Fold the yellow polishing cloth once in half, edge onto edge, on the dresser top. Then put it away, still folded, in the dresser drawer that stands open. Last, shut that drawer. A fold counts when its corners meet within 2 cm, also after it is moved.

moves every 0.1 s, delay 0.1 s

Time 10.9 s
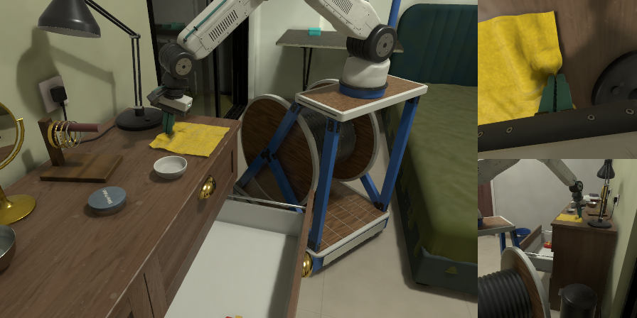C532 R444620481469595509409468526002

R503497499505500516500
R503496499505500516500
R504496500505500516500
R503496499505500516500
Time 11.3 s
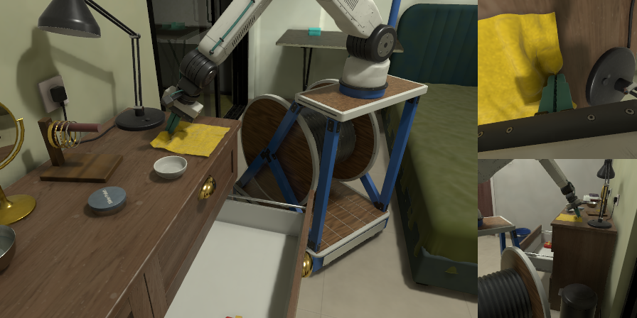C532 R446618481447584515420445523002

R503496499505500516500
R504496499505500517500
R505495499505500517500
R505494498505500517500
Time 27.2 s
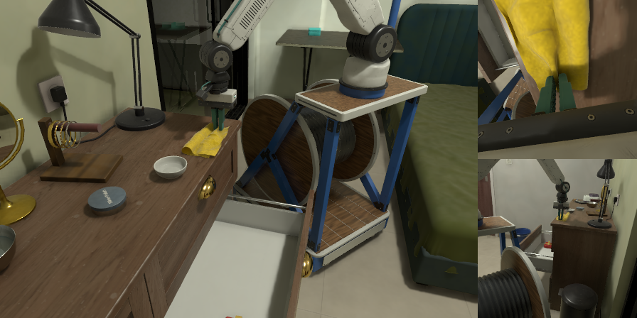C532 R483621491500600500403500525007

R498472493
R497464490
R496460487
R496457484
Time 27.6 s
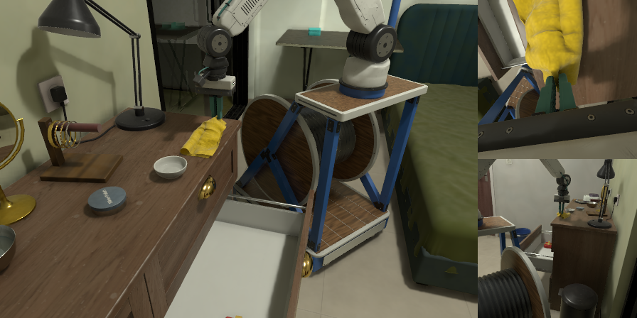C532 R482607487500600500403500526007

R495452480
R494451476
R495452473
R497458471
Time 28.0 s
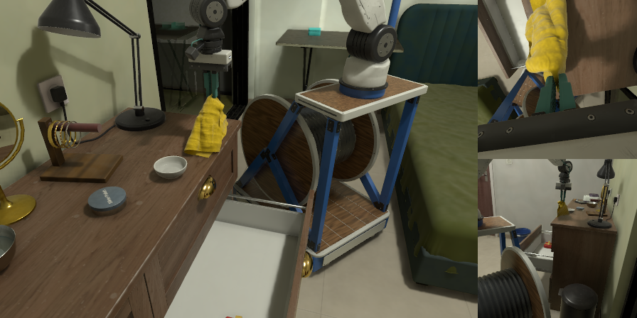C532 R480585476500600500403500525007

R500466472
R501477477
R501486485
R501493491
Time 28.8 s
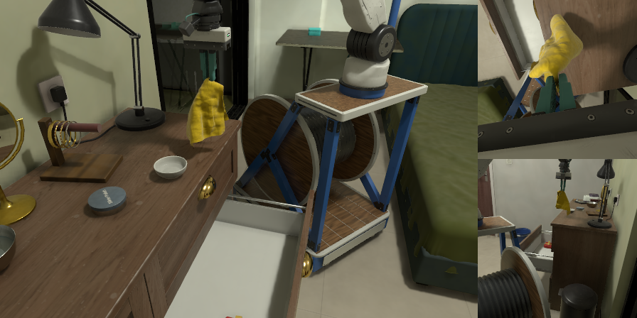C532 R480573465500600500403500525007

hold
hold
hold
hold
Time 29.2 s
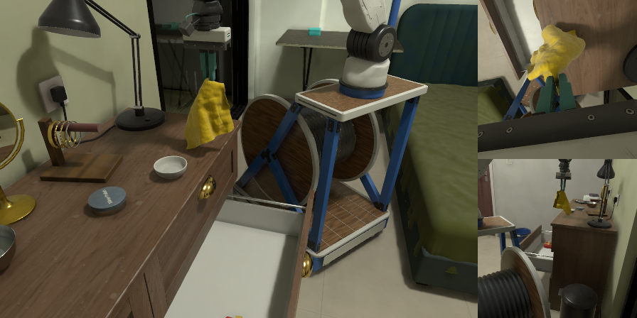C532 R480573465500600500403500525007

hold
hold
R504500496
R509501491
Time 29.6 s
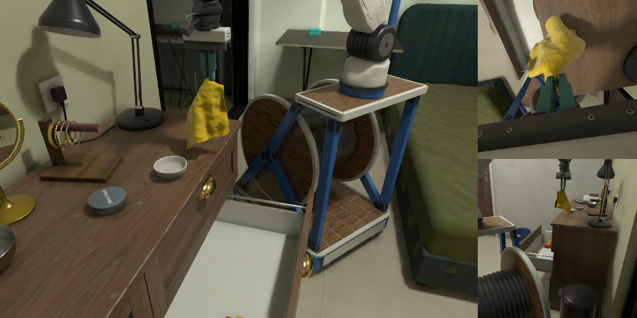C532 R481573465500600500403500525007

R517501484501500500500
R525502477
R531503470502500499500
R534504466
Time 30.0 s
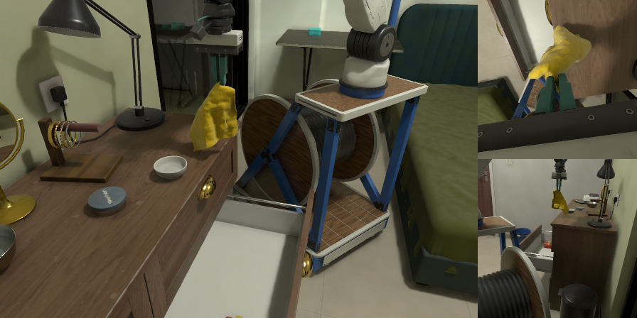C532 R491574455500600502403500526007

R534509463502501499500
R532513463502501499500
R527520463503500499500
R521525464503500499500
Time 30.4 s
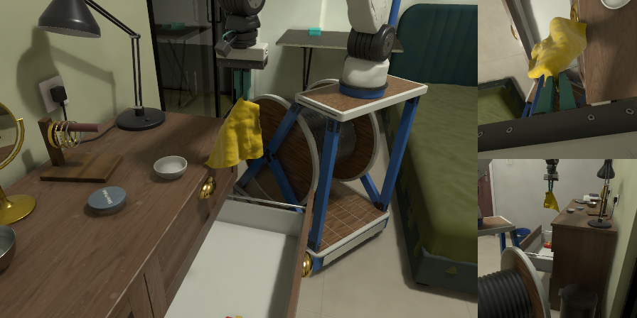C532 R506580439501600506404500526007

R515534465503500499500
R509537468503500499500
R503541471504500498500
R500543473504500499500
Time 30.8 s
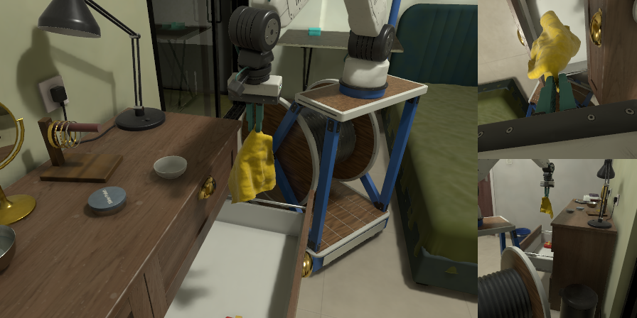C532 R510596424503599512404500527007

R500545476503500499500
R499545480503500499500
R499548483503500499500
R499549486502500499500
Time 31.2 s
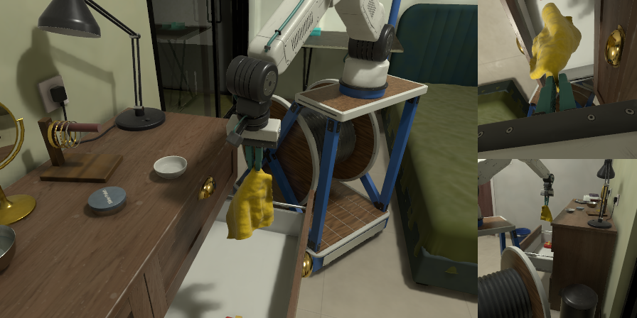C532 R510617414505598518404500526007

R498549490502500500500
R498550492502500500500
R498551493502500499500
R498551494503500499500
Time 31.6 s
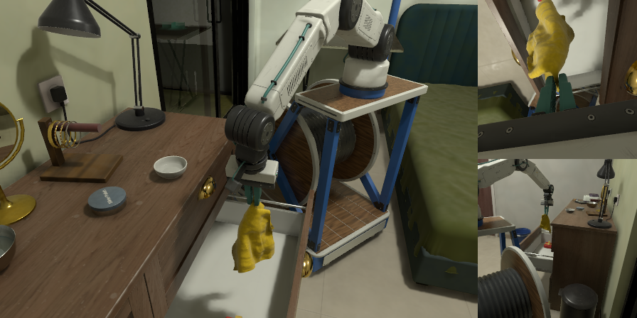C532 R509637411506598521404500526007

R499550495503500500500
R499550495502500500500
R498551494502500499500
R499551495502500499500
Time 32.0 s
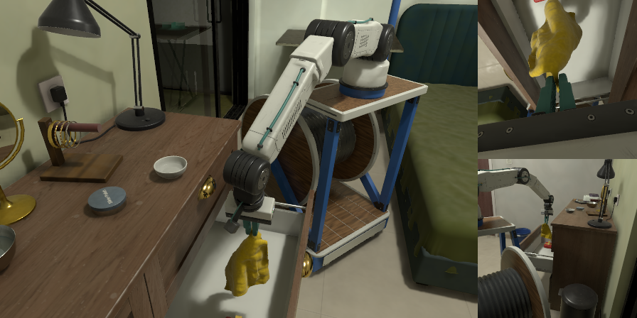C532 R509663408507596526404500527007

R500550498502500500500
R501547504503500500500
R504540516503500499500
R507531526503500499500
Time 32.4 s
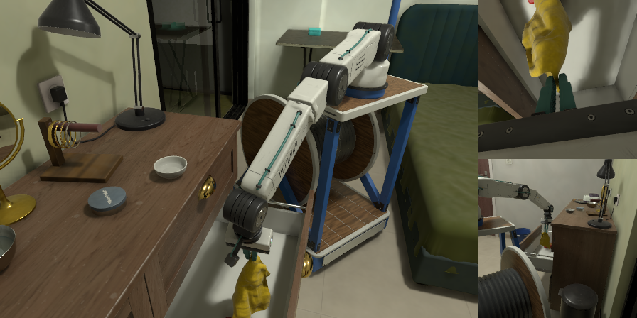C532 R509682409508595530404500527007

R509523533504500499500
R511521537505500499500
R511519538505500498500
R511518538506500498500
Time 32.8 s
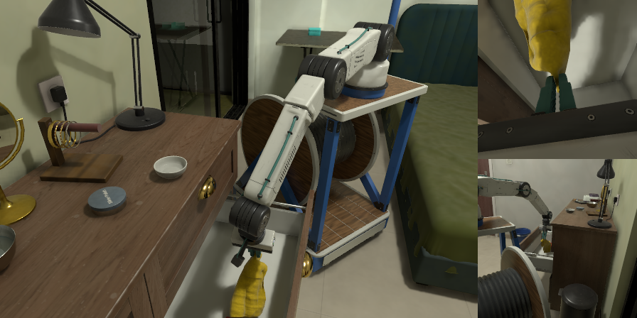C532 R514694426510592537404500527007

R510520536506500498500
R510522534506500498500
R509525532505500499500
R508526529504500499500
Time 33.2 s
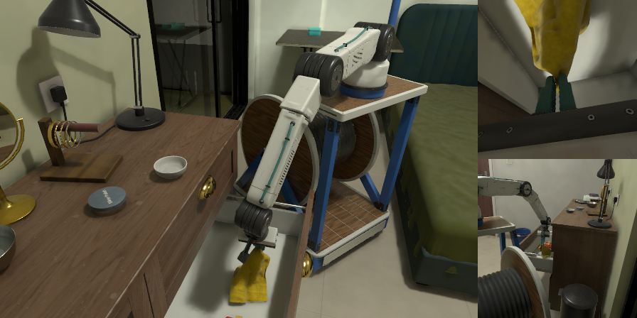C532 R518704442512589545404500527007

R508527526504500499500
R507528523504500499500
R506527520
R505527518502500500500
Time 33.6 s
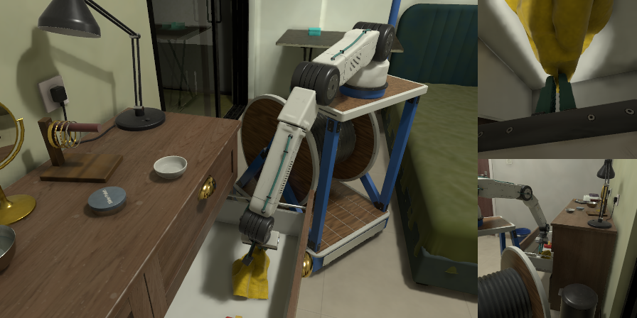C532 R521716453514586549404500527007

R505527515
R504526513501500500500
R502520510
R502513507
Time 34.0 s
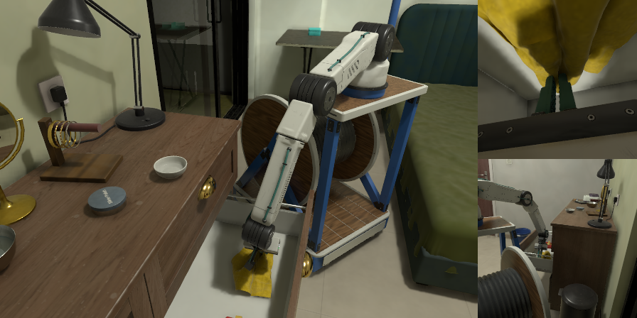C532 R523727459514585551404500527007

R501505503
hold
R500500500
hold
R500500500500500499521
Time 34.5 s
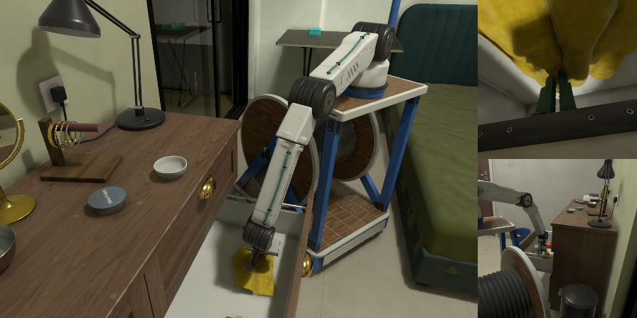C532 R523729459514585551404500527007

hold
hold
hold
hold
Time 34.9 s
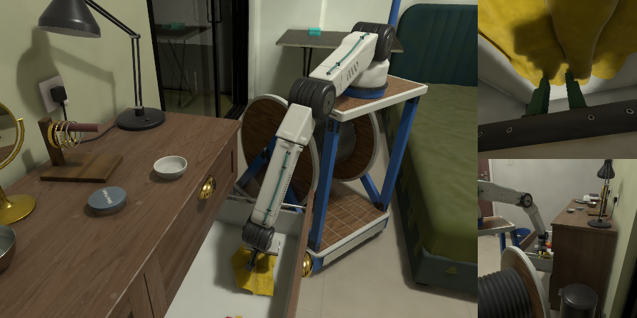C532 R523729459514585551404501527028

hold
R500499500
R500495500499500501500
R500490500498500501500
R500481499495500502500
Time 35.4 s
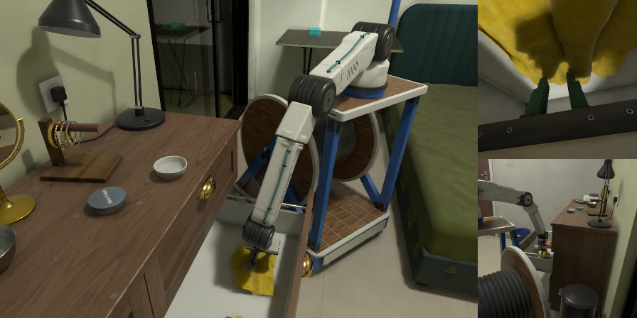C532 R523727459514586550404500527028

R500471498492500502500
R501460496489500503500
R502453493486500504500
R503448490485500504500
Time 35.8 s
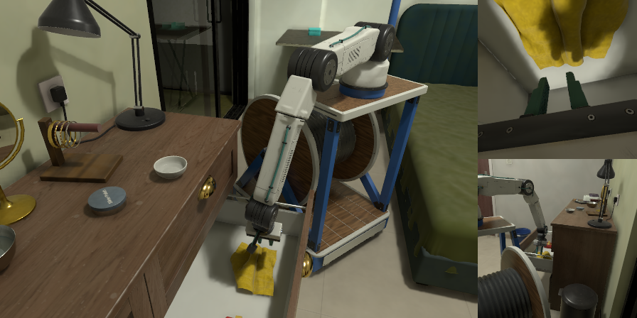C532 R523710457509594534404500526028

R504448489485500504500
R504449488485500504500
R503451488486500504500
R503458490488500503500
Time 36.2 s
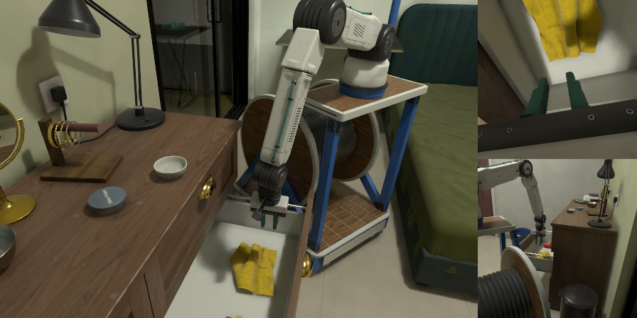C532 R525687452503599512404500526028

R503467492490500502500
R501478495494500502500
R500487497496500501500
R501494498
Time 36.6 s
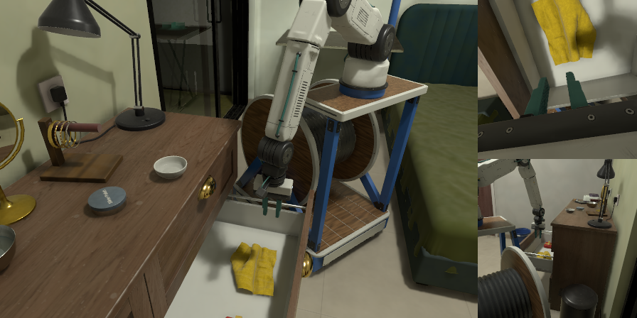C532 R526676450500600500404500526028

hold
hold
hold
R500505499500500500496
R500511498
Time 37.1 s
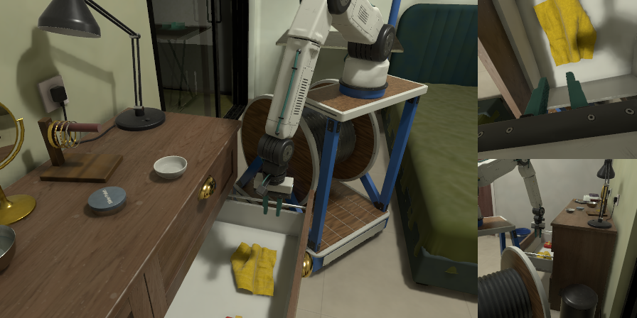C532 R526677449500600500404500526028

R501520496500499500500
R501529494500498500500
R501538492500498499500
R501544491500498499500
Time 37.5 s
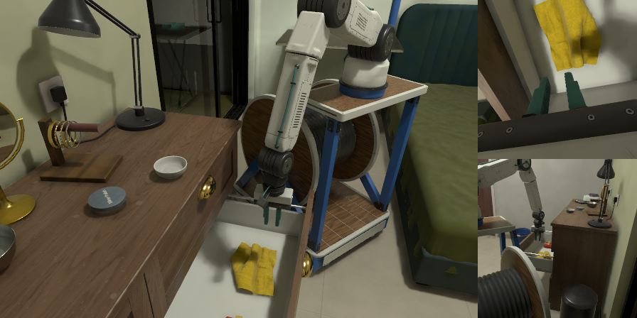C532 R526689447501600500403501524024

R501546490500498500500
R501547490499498500500
R502546491499498500500
R502544491500498500500
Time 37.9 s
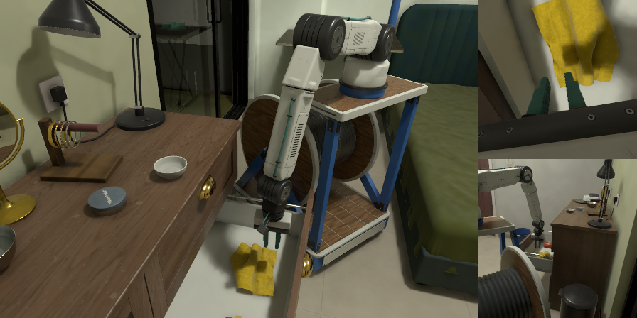C532 R527711442502600500402501521024

R501537492500498500500
R501530495499498500500
R500522497
R500516498
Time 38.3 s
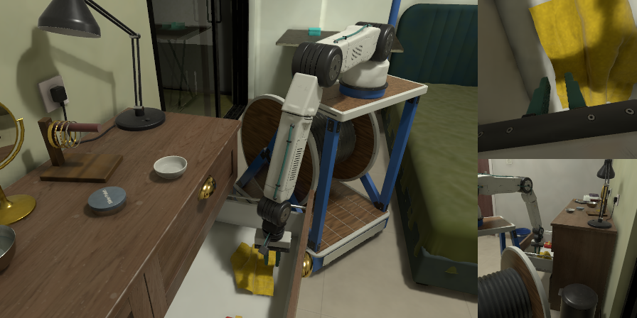C532 R527725440502600500402502518024

R500514499
R500513500
R500512500
R500509500
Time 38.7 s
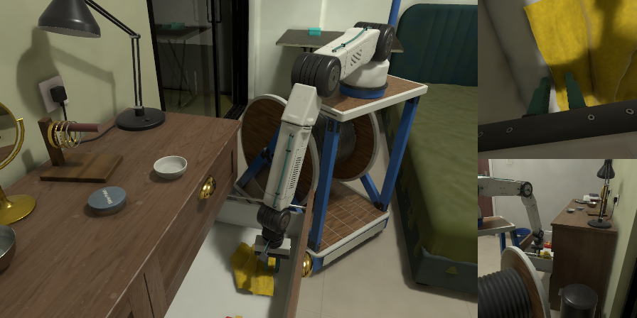C532 R527731439502600500402502518024

R500505500
hold
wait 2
R500501500500500500476
hold
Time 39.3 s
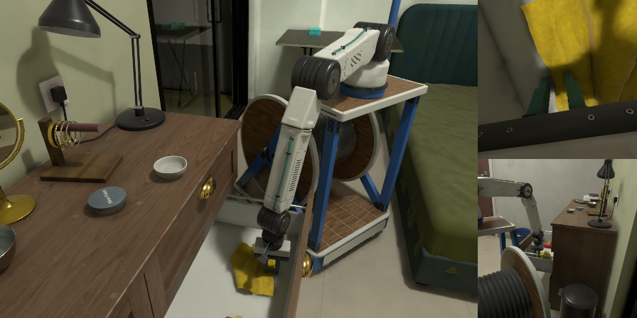C532 R527732439501600500402501519024

hold
hold
hold
hold
